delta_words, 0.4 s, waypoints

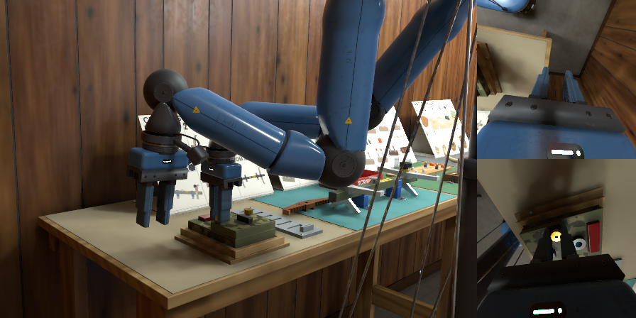R -34 326 1077, 0 100 0, -60 0 80, 20. L -145 262 842, -10 99 0, -74 -8 -67, 30. Base. Camera 1226, 0 18 98, 100 -2 0

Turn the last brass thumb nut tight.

R right 1 up 1 cw 17 open 10 L right 0 B500500500
